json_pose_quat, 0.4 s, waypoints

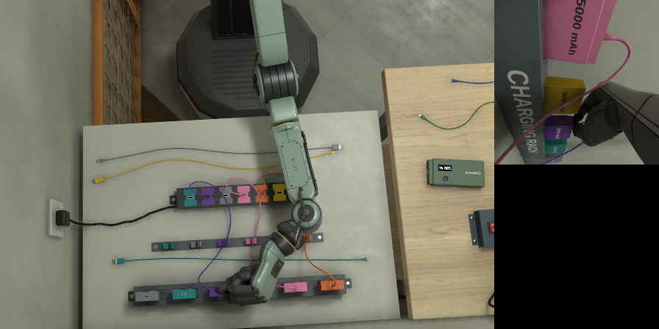R 901 -106 956, 18 -92 -34, 91 2 42, 0, tips 12 53 146, 23 66 150, 8 54 76, -14 52 68. Base. Camera 865 -55 2269, -20 1 -98, 5 100 0
{"arm": {"position": [0.901, -0.106, 0.956], "rotation": [0.515, 0.653, 0.495, -0.252], "gripper": 0.000, "thumb": [0.012, 0.053, 0.146], "index": [0.023, 0.066, 0.150], "middle": [0.008, 0.054, 0.076], "ring": [-0.014, 0.052, 0.068]}, "base": [0.000, 0.000, 0.000]}

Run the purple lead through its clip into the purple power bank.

{"arm": {"position": [0.899, -0.108, 0.950], "rotation": [0.531, 0.682, 0.462, -0.196], "thumb": [0.027, 0.075, 0.136], "index": [0.027, 0.037, 0.136]}}
